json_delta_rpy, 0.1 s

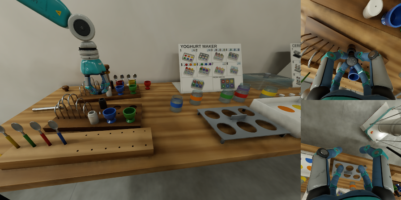R 389 -300 191, 1 1 -100, -2 100 1, 59, tips 0 -36 123, 36 0 123, 0 36 123, -36 0 123. L 430 390 102, -1 1 -100, 99 17 0, 24, tips 0 21 121, 18 0 120, 0 -17 120, -20 0 120. Base. Head 24 30. Camera 160 36 285, 79 35 -50, 41 -91 0

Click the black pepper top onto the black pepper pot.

{"left": {"position": {"x": 0.4, "y": -1.2, "z": -5.6}, "rotation": {"roll": -0.3, "pitch": -0.1, "yaw": 0.2}, "grip": 0.07, "ring": {"ring_x": 0.0, "ring_y": 0.0, "ring_z": -0.9}}}
